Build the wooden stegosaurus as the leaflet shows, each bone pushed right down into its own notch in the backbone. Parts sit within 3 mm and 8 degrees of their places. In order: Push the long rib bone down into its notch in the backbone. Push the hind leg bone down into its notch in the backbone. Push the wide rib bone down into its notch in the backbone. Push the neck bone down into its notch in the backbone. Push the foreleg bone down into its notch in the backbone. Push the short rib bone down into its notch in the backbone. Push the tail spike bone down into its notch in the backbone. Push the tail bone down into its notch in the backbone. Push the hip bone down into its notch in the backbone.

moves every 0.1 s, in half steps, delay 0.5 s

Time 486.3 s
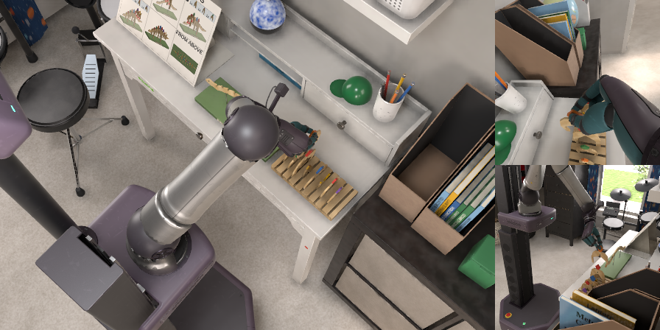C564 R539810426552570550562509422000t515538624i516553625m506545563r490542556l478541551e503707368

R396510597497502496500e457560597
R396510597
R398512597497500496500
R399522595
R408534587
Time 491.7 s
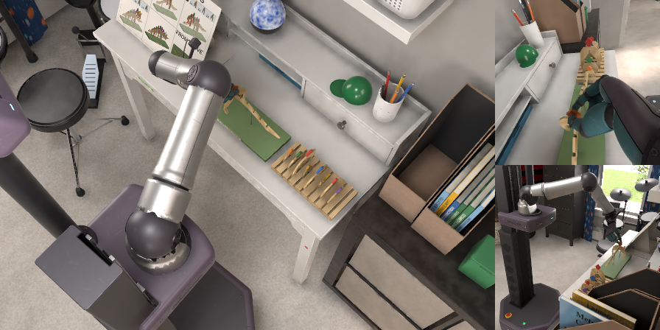C564 R488835475556569545561502421003t516534624i516560625m506544567r490542559l478540553e479745418

R564480423503500504500r500500502l500500502e563452448
R585488407503500505500l500500502
R593492397503498505500
R598492392503498505500
R597494390506498507500r500499500l501500501
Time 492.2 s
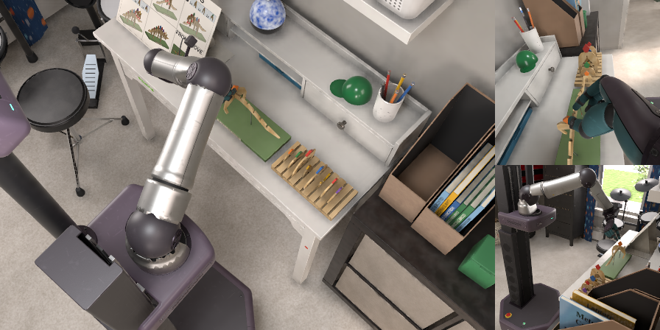C564 R487827471556569546561503421004t515533624i516561625m506544573r490541565l478540557e482736414

R597494390506500507500
R597494390506500507500e559446402
R597494390504498507500e552452399
R598492392504498507500e546454396
R598494392503498505500
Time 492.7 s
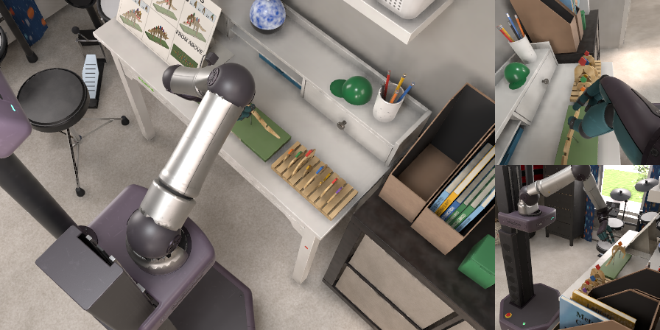C564 R504825452553570548562506422004t515533624i516561625m506544574r490541566l478539559e496725398

R593498397503500505500
R585504409503500504500
R568514435
R550528465
R528530488
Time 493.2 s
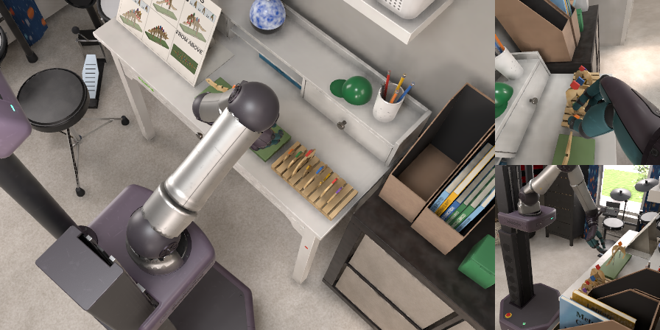C564 R524824430549571551562513423004t515533624i516561625m506544574r490540566l479539560e506715378

R514522499500500500500
hold
hold
hold
hold
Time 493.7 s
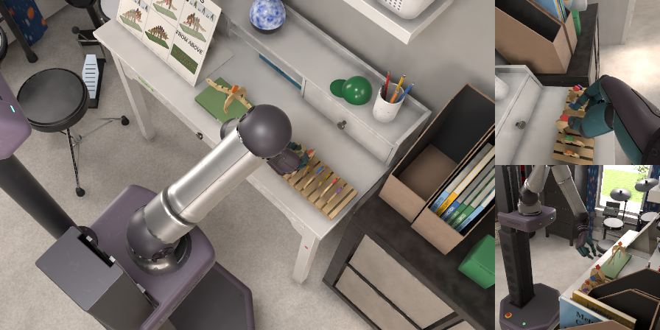C564 R539827415547571552562515423004t515533624i516561625m506544574r490540566l479539560e511713368

hold
hold
R498500500
hold
hold
R500498498
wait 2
R505512505
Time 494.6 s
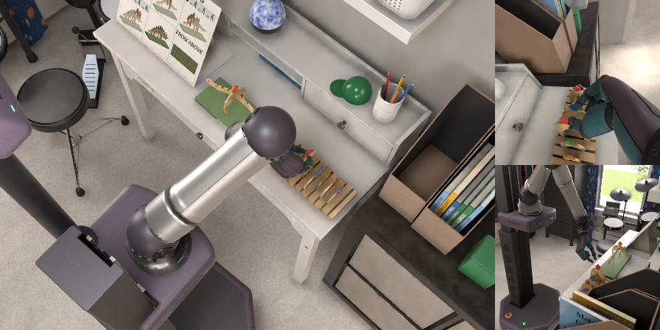C564 R540829416547571552563515423004t515533624i516561625m506544574r490540566l479539560e511715369

R511524514
R517532521
R517532523
R514526518
R511520514
R506512507
R503506504
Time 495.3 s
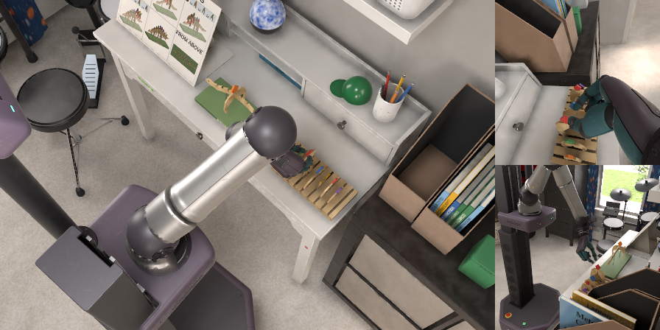C564 R541831417547571552562515423004t515533624i516561625m506544574r490540566l479539560e513718371

hold
hold
hold
Rt500504500i500495500
hold
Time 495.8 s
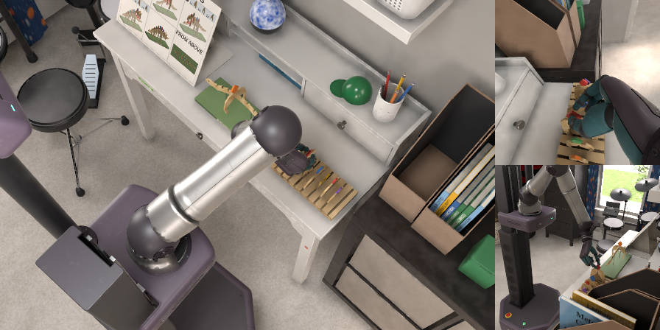C564 R543836421547571552562515423004t515533624i516561625m506544574r490540566l479539560e515722373

Ri500495500
Rt500503501i501494500
Rt500503501i501495500
Rt500502500i501495499
Rt501504498i501495498m500500499r500500499
Rt501509496i501492496m500500497r500500497l500500498
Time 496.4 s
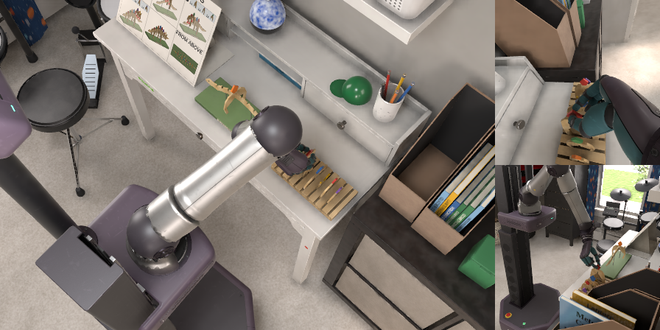C564 R543836421547571552563515423000t515536624i516557626m506544574r490540566l479539560e515722374

R500496498t502512495i502489495e505502493
R500486498m500500497r500500497l501500497
R501472496i502489496m500500497r500500497
R505448493t501510497m500500497r500500497l501500498
R506428491m500500497r500500497l500500498
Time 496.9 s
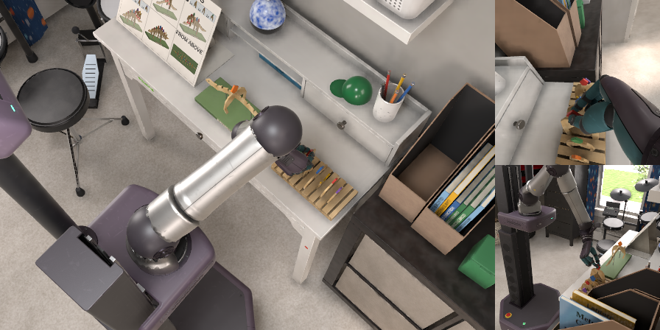C564 R543836421547571552563515423000t515536625i517553626m506544574r490540566l479539560e515722374

R508416490
R508420490m500500497r500501497l500500498
R505442493
Rm500500497r500501497l500501498
hold
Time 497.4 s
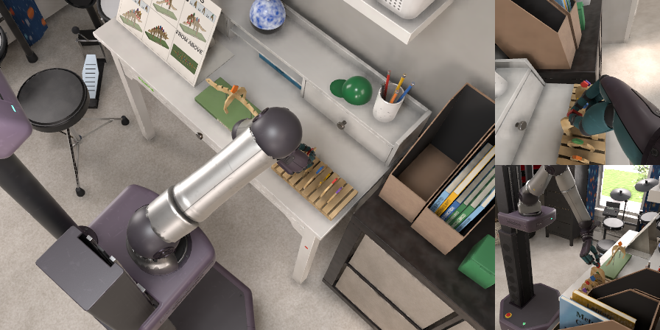C564 R544831420547571552562515423000t515538624i517553625m507544569r490540561l479540556e513717369

Rm500501497r500501498l500501498
hold
hold
R502480498r499502499l500501499
R498464500
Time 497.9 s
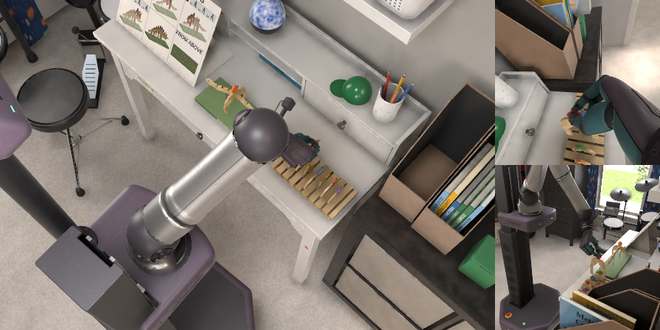C564 R545819419547571552563515423000t515538624i517553625m507544565r490541558l479540553e507708364

R484460512
R463474530498500498500
R440494555495502497500e496518550
R422508576495502495500
R408516589495502495500
R403518592492502493500
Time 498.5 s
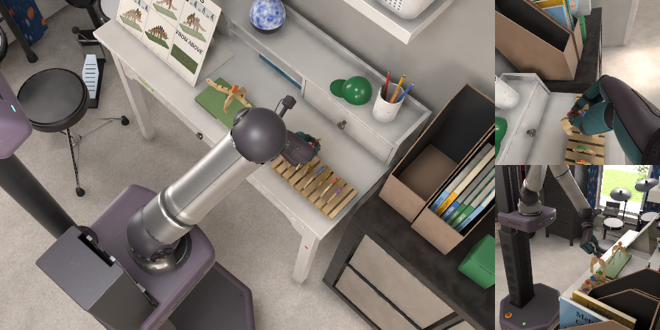C564 R545816419547571552563515423000t515538624i517553625m507545563r490543556l478542551e505705362

R401518592492502493500
R401518592492502493500
R401518592492502493500
R403518592
R404518590495502495500t502511496i501490496
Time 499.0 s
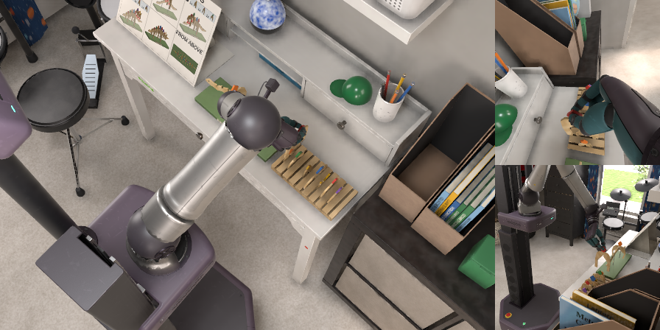C564 R532816432549571550562511422000t515538624i517553625m507545563r490543556l478542551e503711376

R409520584e452564584
R421522574497500496500
R438526556
R460530535
R479532517
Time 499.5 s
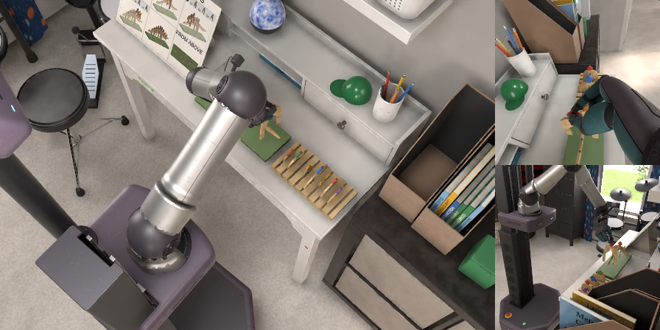C564 R513819452553572545561504421000t515538624i517552625m507545563r490543556l478542551e495722397

R493524506
hold
hold
hold
hold
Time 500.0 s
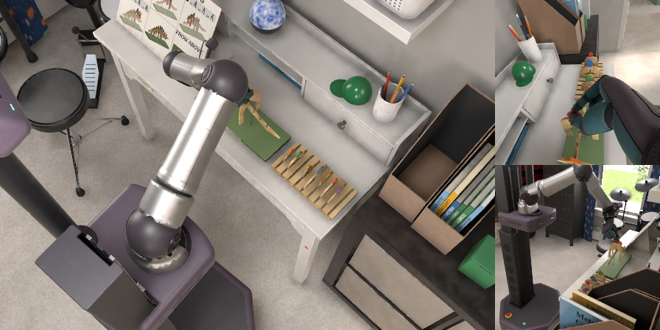C564 R499825465555572543561502421000t515538624i516553625m507545563r490543556l478542551e488733409

hold
hold
R501498496
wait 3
R501506496
R503514495
R503520495
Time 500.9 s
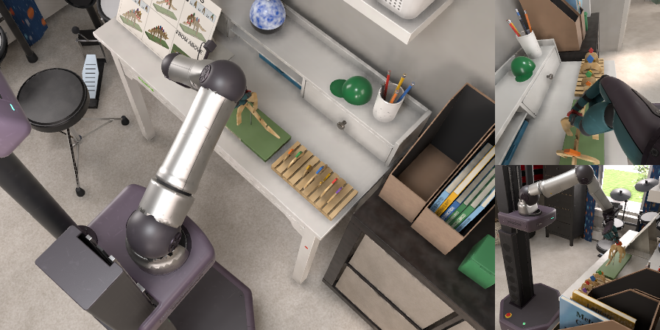C564 R499827466554572544561502421000t515538624i516553625m507545563r490543556l478542551e488734409

R502520498
R502516498
R500514498
R499514496
R499514496
R500514498
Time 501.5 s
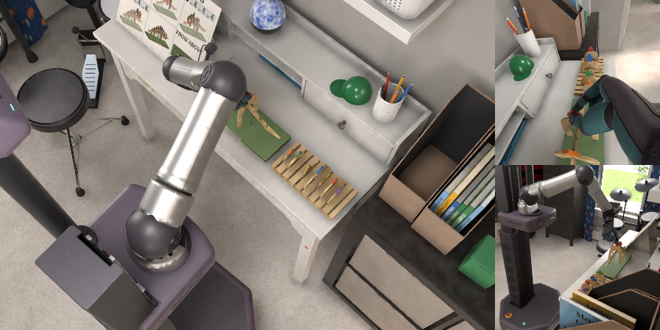C564 R499830465555572544561502421000t515538624i516553625m507545563r490543556l478542551e488736410

R502512498
hold
hold
hold
hold
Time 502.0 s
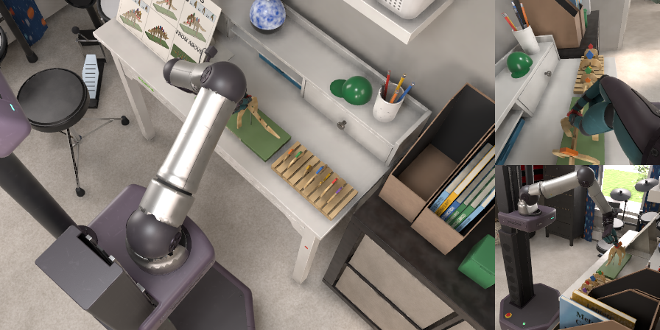C564 R499833465555571544561502421000t515538624i516553625m507545563r490543556l478542551e488738411

hold
R500500498t501505498i501495498
Rt499500500i500500501
Rt500498500i500502500
Rt500496500i500504499
Rt500496500
hold
Rt500499500i499505500m500500502r500499502l500499501
Ri499504501m500497504r501497503l501497503
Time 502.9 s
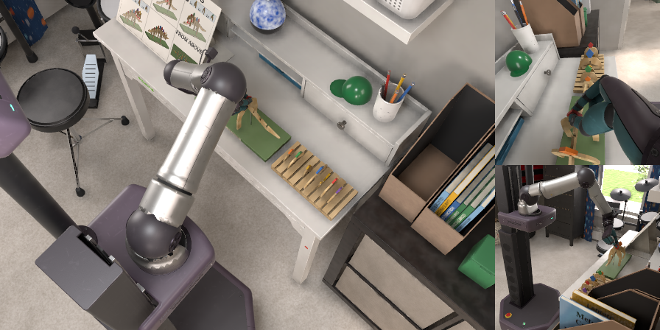C564 R499834465554572544561502421000t515537624i516554626m507545563r490543556l478542551e488739412

R496490493m500499507r500498506l500499504
R489476486m500500504r500499504l501499503
R485456479t500500501i500501500m500500503r500500503l500501504
R487438478m500500502r500501504l501499505
R504438471
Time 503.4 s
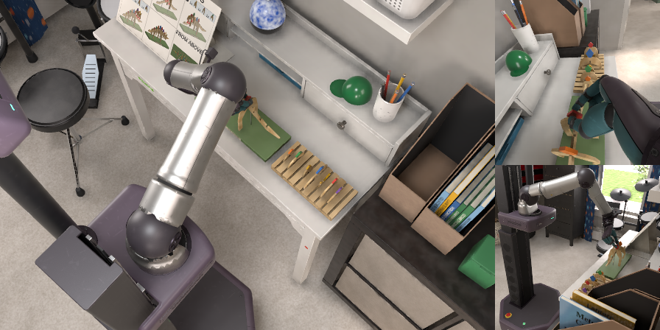C564 R499835465554572544561502421003t515533624i516558625m507545564r490542557l478541551e488739412

R527454455502500502500m500500502
R555478431503500504500m500500502r500500502
R576500413505500503500m500500502e556462437
R589512398505500505500m499500502r500499501e563466430
R594520392505500505500m499500502
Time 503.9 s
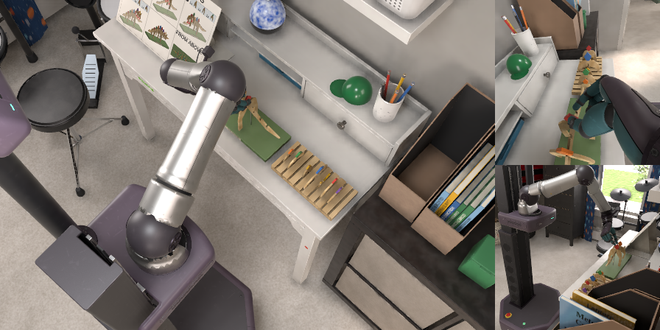C564 R497828463554571544561502421004t515533625i516561625m507543570r490541563l478539558e488732408

R595520390505498505500
R595520390505498505500m500501501
R595520390507498505500
R595520390507500505500
R595522388507500505500e547480414
